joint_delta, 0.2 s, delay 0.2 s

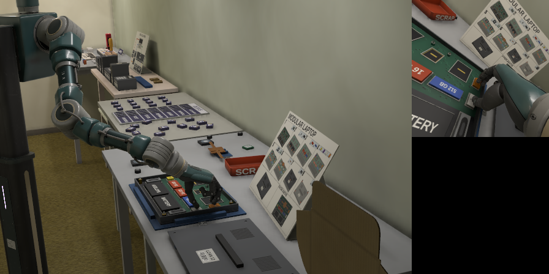R joints -38 30 76 58 85 -54 -64, 36 -726 44, 13 -8 -99, 81 -56 15, 36, tips 15 22 124, 23 73 126, 7 72 126, -10 40 66, -21 39 59. Torso joints 813. Base. Camera -1223 -1694 704, 77 58 -28, 59 -80 -4

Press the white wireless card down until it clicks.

R484475509560496498531513t498489502i501508500m500509500r500500500l500500500 B500500501
